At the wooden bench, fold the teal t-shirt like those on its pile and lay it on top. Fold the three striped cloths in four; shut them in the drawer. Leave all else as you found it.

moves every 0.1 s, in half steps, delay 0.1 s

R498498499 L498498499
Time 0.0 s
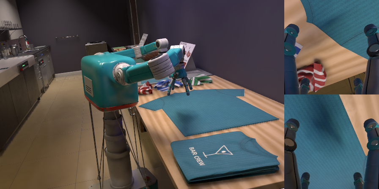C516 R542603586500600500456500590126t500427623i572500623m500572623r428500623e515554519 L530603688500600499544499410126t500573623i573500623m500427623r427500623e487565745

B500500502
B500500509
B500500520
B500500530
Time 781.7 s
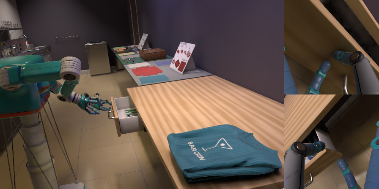C516 R424623608583553516448585491034t500477623i593500611m500524623r405500610e410552549 L421662724593532517532405506012t500513623i596500608m500488623r404500609e312617748

L533500506502500496500
L533500506502500496500
L533500506
L533500506499498497500
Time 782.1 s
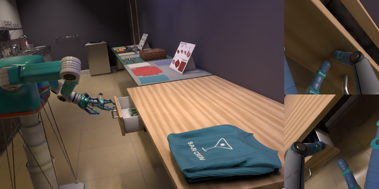C516 R424623608583553516448585491034t500477623i593500611m500524623r405500610e410552549 L428663725594529517529404505012t500513623i596500608m500488623r404500609e317619746

L533500506500500496500t500501500
L533500506502500496500
L533500506501500498500
L533498506499500497500
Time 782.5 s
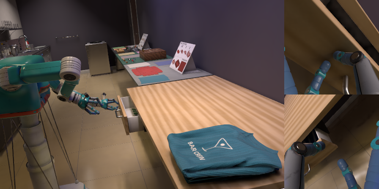C516 R424623608583553516448585491034t500477623i593500611m500524623r405500610e410552549 L435663726595527517526404505012t500513623i596500608m500488623r404500609e322620743

L533500506500500496500
L532500508
L530500507501500498500t500502501
L533498506502500496500
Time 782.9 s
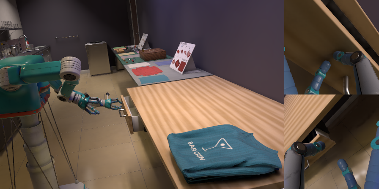C516 R424623608583553516448585491034t500477623i593500611m500524623r405500610e410552549 L441663727595525517524403504012t500513623i596500608m500488623r404500609e327620740

L533498506500498496500
L533498506t500502502
L533500506501500498500
L532500508502500496500
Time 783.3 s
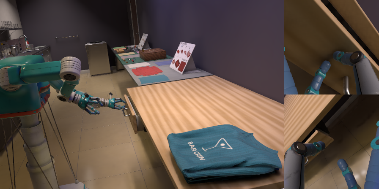C516 R424623608583553516448585491034t500477623i593500611m500524623r405500610e410552549 L448663729596522518522402504011t500513623i596500608m500488623r404500609e333621737

L530500507500500496500
L526498507
L519498503
L512498502501500498500
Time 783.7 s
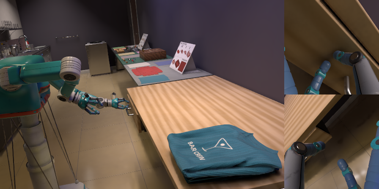C516 R425623608583553516448585491034t500477623i593500611m500524623r405500610e410552549 L454664730596520517519402504012t500513624i596500608m500488623r404500609e339621733

L506498501
hold
hold
L502498501t500501500
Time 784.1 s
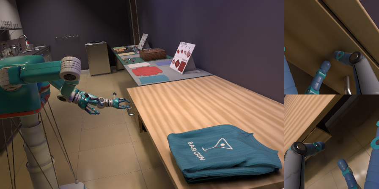C516 R425623608583553516448585491034t500477623i593500611m500524623r405500610e410552549 L456664730597519517519402503012t500513624i596500608m500488623r404500609e340620731

L506498501
L508498502
L511498501
L512496502
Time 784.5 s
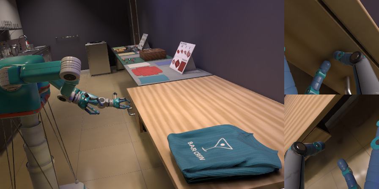C516 R425623608583553516448585491034t500477623i593500611m500524623r405500610e410552549 L457664730597519517519402503012t500513623i596500608m500488623r404500609e341620731

L512496502
L511498501t500502501
L512498502
L514500503
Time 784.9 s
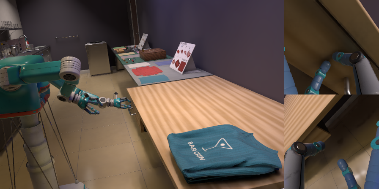C516 R424623608583553516448585491034t500477623i593500611m500524623r405500610e410552549 L458664731597519518518402503010t500511622i596500608m500488623r404500609e344619730

Lt500505502
L512500502t500506503
Lt500507504
Lt500508505
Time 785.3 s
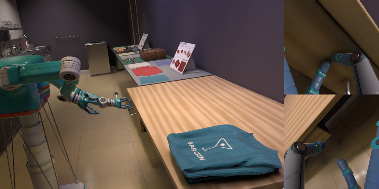C516 R424623608583553516448585491034t500477623i593500611m500524623r405500610e410552549 L459664731597518517518402503008t500509620i596500608m500488623r404500609e344619729

hold
Rt500499500 Lt500510506
L504498500t500510506
L494498499t500511506m500499500
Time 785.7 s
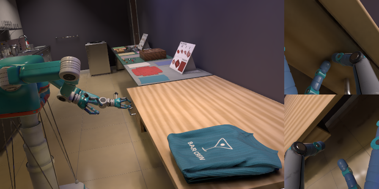C516 R424623608583553516448585491034t500476623i593500611m500524623r405500610e410552549 L459664731597518517518402503008t500509621i596500608m500488623r404500609e344619729

L484494496499500502500t500510505
L473492495
L463494492499500502500t500501500
Rt500499500m500501500 L461494493499500502500t500497497m500498500
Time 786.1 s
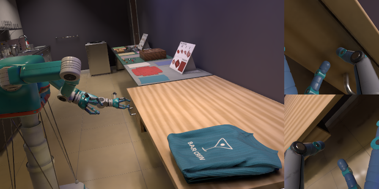C516 R425623608583553516447585491035t500476623i593500611m500524623r405500610e410552549 L456663730597519518519402503019t500520626i596500608m500487623r404500609e340620732

L461494493501500503500t500495497
Rt500497500m500504500 L462494491t500499498m500496500
Rt500496500m500505500 L461490493500500504500t500503499m500494500
Rm500503500 L463486494t500503499m500496500
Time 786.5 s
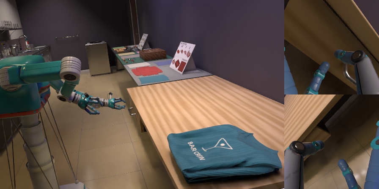C516 R425623608583553516448585491039t500474623i593500611m500526624r405500610e410552549 L446663728596522518521402504019t500516624i596500608m500485623r404500609e332621736

Rt500494500m500506500 L464484495497500505500t500508500m500492501
Rt500497500m500503500 L463484492499500506500t500504500m500496500
Rt500493500m500507500 L463482492499502506500t500510500m500490500
Rt500497500m500503500 L465482493499500506500t500503500m500496500
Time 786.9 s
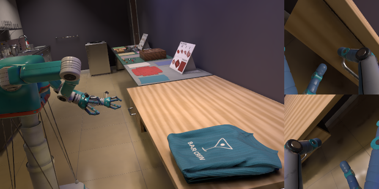C516 R425623608583553516448585491049t500469623i593500611m500531624r405500610e410552549 L440660727595525518525403505031t500523623i596500608m500478623r404500609e326620742

Rt500492500m500508500 L467480494500500504500t500510500m500489500
Rt500497500m500503500 L467478494500500504500t500503500m500496500
Rt500492500m500509500 L467478494499500506500t500510500m500489500
Rt500497500m500504500 L467478494499500506500t500503500m500496500
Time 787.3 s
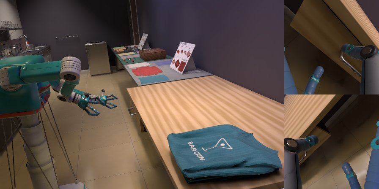C516 R425623608583553516448585491061t500462623i593500611m500537624r405500610e410552549 L432657726594530518529404505048t500531623i596500608m500470623r404500609e321617747

Rt500492500m500509500 L467476494499500506500t500510500m500489500
Rt500497500m500504500 L469476495499500506500t500503500m500497500
Rt500492500m500508500 L470474493499500506500t500510500m500489500
Rt500497500m500504500 L471474491t500503500m500496500
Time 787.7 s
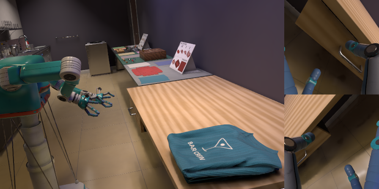C516 R425623608583553516448585491076t500455623i593500611m500544624r405500609e410552549 L425652724592535517534406506064t500539623i596500608m500462623r404500609e317612752

Rt500492500m500508500 L472472492500500504500t500510500m500489500
Rt500496500m500504500 L472472494499500506500t500503500m500497500
Rt500493500m500507499 L476472494499502506500t500510500m500489500
Rt500496500 L478476495t500504500m500496500
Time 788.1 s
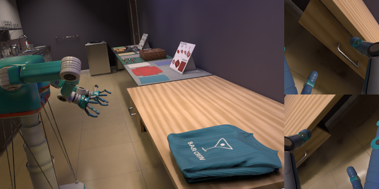C516 R425623608583553516448585491089t500449623i593500611m500551624r405500609e410552549 L419647723591538517538408507080t500547623i596500608m500454624r404500609e315608756

Rt500496500m500505500 L484480496499500502500t500509500m500491500
Rm500503500 L488486496
L495492497499500502500
hold
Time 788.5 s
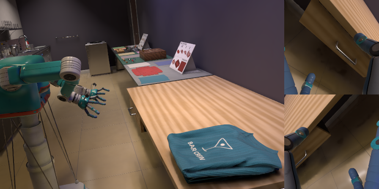C516 R425623608583553516448585491099t500444623i593500611m500556623r405500609e410552549 L416643722590540516540409507098t500556624i596500608m500445624r404500609e313606759

hold
hold
hold
hold
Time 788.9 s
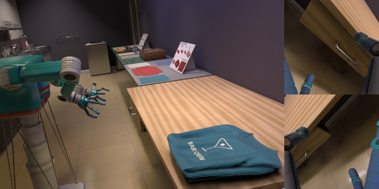C516 R425623608583553516448585491099t500444623i593500611m500556623r405500609e410552549 L416643722590541516540409508099t500557624i596500608m500444624r404500609e313605759

hold
hold
hold
hold
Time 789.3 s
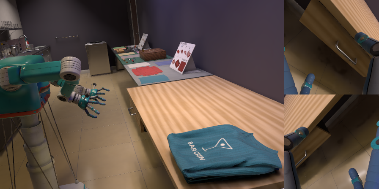C516 R425623608583553516448585491099t500444623i593500611m500556623r405500609e410552549 L416643722590541516540409507099t500557624i596500608m500444624r404500609e313605759

hold
hold
hold
hold
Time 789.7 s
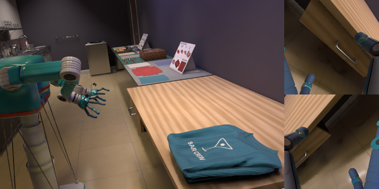C516 R425623608583553516448585491099t500444623i593500611m500556623r405500609e410552549 L416643722590541516540409508099t500557624i596500608m500444624r404500609e313605759

hold
hold
hold
hold
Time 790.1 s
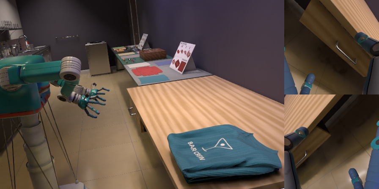C516 R425623608583553516448585491099t500444623i593500611m500556623r405500609e410552549 L416643722590541516540409508099t500557624i596500608m500444624r404500609e313605759

done
